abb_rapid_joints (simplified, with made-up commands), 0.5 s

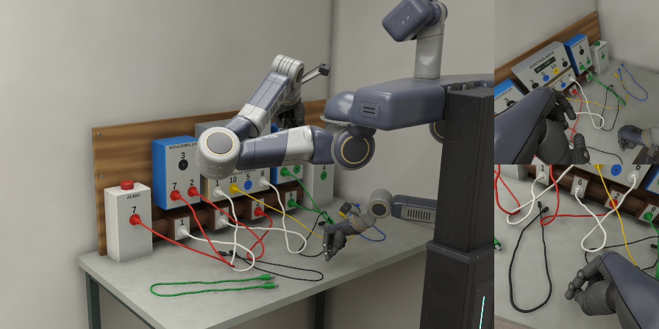R joints -13 -22 -23 113 -20 -53 48, 326 -8 38, 3 34 -94, 100 -8 0, 0, tips 11 52 119, 22 40 121, 6 44 72, -10 41 63, -22 39 57. L joints 62 91 -45 125 103 -84 51, 341 109 429, -11 -32 -94, -91 41 -3, 13, tips 17 -27 106, 17 -67 108, 6 -43 74, -10 -40 66, -21 -39 60. Torso joints 644. Base. Camera -814 1217 769, 76 -60 -26, -62 -78 1
T_ROB_R: MoveAbsJ [-12.5,-22.3,-22.9,113.4,-19.7,-52.6,48.3], v10, fine, tool0;
T_ROB_R: g_MoveTo 0.0;
T_ROB_R: Set_thumb [11.0,52.3,119.1];
T_ROB_R: Set_index [22.1,40.2,120.7];
T_ROB_R: Set_middle [6.1,43.7,71.6];
T_ROB_R: Set_ring [-9.6,40.6,63.4];
T_ROB_R: Set_little [-21.6,39.5,57.4];
T_ROB_L: MoveAbsJ [62.0,91.1,-45.4,125.4,103.2,-84.4,51.2], v10, fine, tool0;
T_ROB_L: g_MoveTo 12.6;
T_ROB_L: Set_thumb [17.0,-27.4,106.2];
T_ROB_L: Set_index [17.4,-66.5,107.6];
T_ROB_L: Set_middle [6.4,-43.3,73.7];
T_ROB_L: Set_ring [-9.6,-39.9,65.8];
T_ROB_L: Set_little [-21.1,-38.7,59.7];
Set_torso [644.1];
Set_base [0.0,0.0,0.0];

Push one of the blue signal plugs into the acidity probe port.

T_ROB_R: MoveAbsJ [-12.7,-20.3,-24.7,120.3,-19.2,-61.6,47.2], v100, fine, tool0;
T_ROB_R: g_MoveTo 16.1;
T_ROB_R: Set_thumb [12.5,24.9,123.8];
T_ROB_R: Set_index [18.6,69.1,126.0];
T_ROB_R: Set_middle [6.1,43.6,74.2];
T_ROB_R: Set_ring [-9.9,40.5,65.9];
T_ROB_R: Set_little [-21.1,39.5,58.9];
T_ROB_L: MoveAbsJ [62.1,91.0,-45.5,125.5,103.2,-84.4,51.2], v10, fine, tool0;
T_ROB_L: g_MoveTo 12.9;
T_ROB_L: Set_thumb [16.4,-27.1,106.3];
T_ROB_L: Set_index [17.3,-67.0,107.7];
T_ROB_L: Set_middle [6.4,-43.9,73.0];
T_ROB_L: Set_ring [-9.6,-39.8,65.8];
T_ROB_L: Set_little [-20.9,-38.7,59.7];
Set_base [0.0,0.1,0.0];
